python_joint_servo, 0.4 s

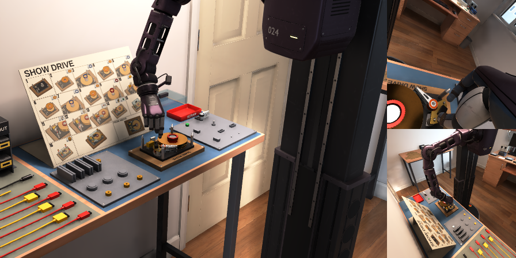R joints -11 81 -55 84 -21 38 45, 185 -389 88, -6 4 -100, 34 94 2, 11, tips 13 23 104, 13 56 105, 5 37 62, -8 34 55, -18 33 50. Torso joints 915. Base. Camera 1024 763 754, -59 -69 -41, -78 63 6
arm.servo_j([-0.189, 1.422, -0.969, 1.460, -0.364, 0.657, 0.793])
arm.gripper.move(0.011)
arm.move_thumb(0.013, 0.023, 0.104)
arm.move_index(0.013, 0.056, 0.105)
arm.move_middle(0.005, 0.037, 0.062)
arm.move_ring(-0.008, 0.034, 0.055)
arm.move_little(-0.018, 0.033, 0.050)
torso.move(0.915)
base.move(0.000, 0.000, 0.000)

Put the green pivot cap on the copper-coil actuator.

arm.servo_j([-0.230, 1.445, -1.011, 1.348, -0.605, 0.901, 0.425])
arm.move_ring(-0.008, 0.034, 0.056)
